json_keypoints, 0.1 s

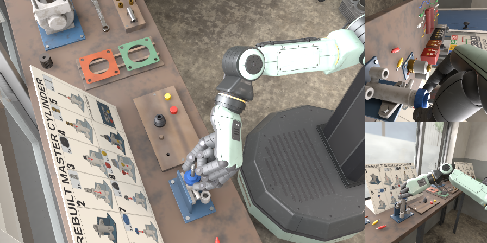R 572 180 134, 77 13 -63, -15 99 3, 17, tips 19 32 149, 20 81 150, 8 54 76, -13 52 67. Camera 683 504 985, -13 -47 -87, -96 27 -1
{"arm": {"points": [480.1, 164.7, 209.0, 574.9, 162.4, 133.2, 569.5, 198.6, 134.3], "thumb": [18.7, 31.9, 148.6], "index": [20.1, 81.1, 149.6], "middle": [8.2, 54.2, 75.6], "ring": [-13.4, 51.6, 67.5]}}

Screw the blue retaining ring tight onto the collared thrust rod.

{"arm": {"points": [478.1, 180.8, 207.6, 571.7, 170.2, 132.5, 572.2, 192.0, 133.1], "thumb": [22.6, 46.9, 144.6], "index": [22.1, 66.2, 145.8], "ring": [-13.4, 51.7, 67.5]}}
